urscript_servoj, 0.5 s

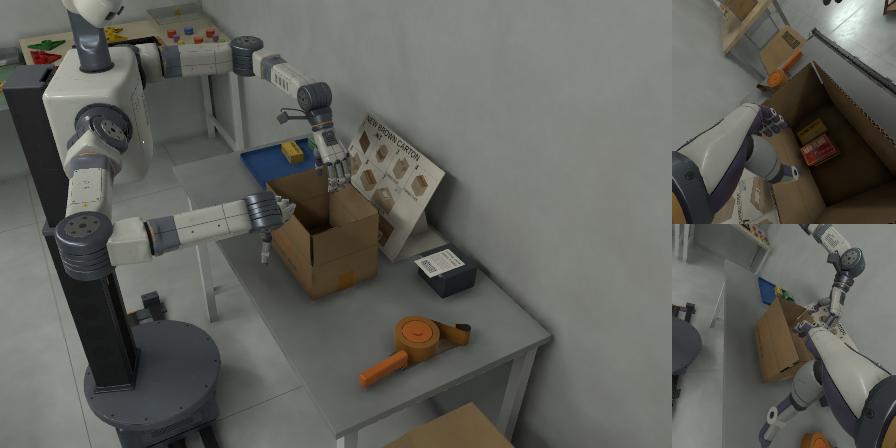R joints 41 86 -44 104 130 -68 -70, 430 -353 282, 3 17 -98, 20 96 18, 96, tips 15 -36 106, 21 130 107, 4 131 108, -13 130 104, -31 125 83. L joints 88 13 -91 75 93 -56 -8, 593 -80 260, -2 9 -100, -36 93 9, 65, tips 15 -7 125, 21 -87 125, 4 -87 125, -13 -88 122, -28 -90 109. Torso joints 744. Base. Camera 428 -1485 1154, 11 80 -59, 99 -13 0
servoj([0.7214, 1.5008, -0.7612, 1.8219, 2.2710, -1.1943, -1.2216]) # right
rq_move(0) # right
set_thumb([0.015, -0.036, 0.106]) # right
set_index([0.021, 0.130, 0.107]) # right
set_middle([0.004, 0.131, 0.108]) # right
set_ring([-0.013, 0.130, 0.104]) # right
set_little([-0.031, 0.125, 0.083]) # right
servoj([1.5439, 0.2216, -1.5945, 1.3045, 1.6147, -0.9800, -0.1398]) # left
rq_move(81) # left
set_thumb([0.015, -0.007, 0.125]) # left
set_index([0.021, -0.087, 0.125]) # left
set_middle([0.004, -0.087, 0.125]) # left
set_ring([-0.013, -0.088, 0.122]) # left
set_little([-0.028, -0.090, 0.109]) # left
set_torso([0.744])
set_base([0.000, 0.000, 0.0000])

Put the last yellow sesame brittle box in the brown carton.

servoj([0.7229, 1.5008, -0.7599, 1.8198, 2.2725, -1.1974, -1.2215]) # right
servoj([1.4306, 0.7446, -1.4961, 1.6630, 1.7001, -0.7729, -0.2585]) # left
rq_move(76) # left
set_thumb([0.015, -0.006, 0.125]) # left
set_index([0.021, -0.088, 0.125]) # left
set_middle([0.004, -0.088, 0.125]) # left
set_little([-0.028, -0.091, 0.109]) # left
set_torso([0.743])
set_base([0.000, 0.000, 0.0001])
